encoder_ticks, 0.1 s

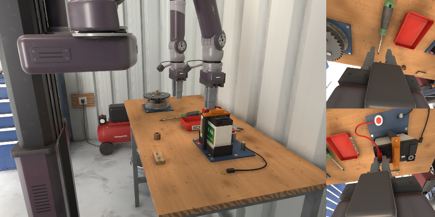R joints -26 32 56 66 0 26 27, 411 -14 154, -1 0 -100, 0 -100 0, 11. L joints 13 50 22 107 0 1 -9, 376 265 124, 0 0 -100, 8 -100 0, 34. Torso joints 880. Base. Camera 63 -733 395, 23 92 -31, 97 -24 -1
1747,2412,2690,2802,2047,2339,2350,11,2200,2620,2302,3260,2044,2058,1950,34,880,0,0,2048

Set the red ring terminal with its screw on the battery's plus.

1746,2415,2690,2799,2045,2338,2353,7,2199,2619,2305,3258,2030,2058,1965,34,880,0,0,2048
